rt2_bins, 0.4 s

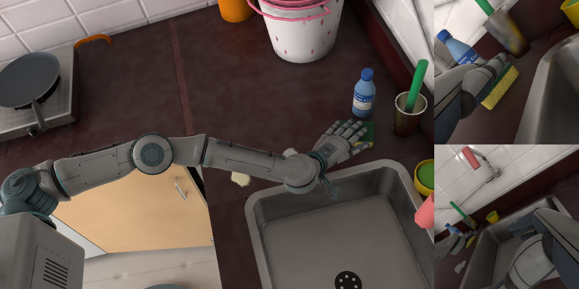R 488 -116 1007, 17 93 -32, 98 -19 -5, 93, tips 15 -10 122, 21 103 119, 4 105 123, -13 105 119, -28 101 98. L 800 297 819, 27 23 -94, -72 -61 -35, 26, tips 56 -104 74, 27 -140 93, 4 -149 97, -17 -141 93, -40 -121 81. Camera 603 -242 1807, -12 56 -82, 97 -11 -21

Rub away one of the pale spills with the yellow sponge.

0 128 128 128 128 128 128 0 128 128 128 128 128 128 128 128 128 128 128 128 128 128 128 128 128 120 128 128 128 185 128 128 128 128 128 128 128 128 128 128 128 128 128 128 128
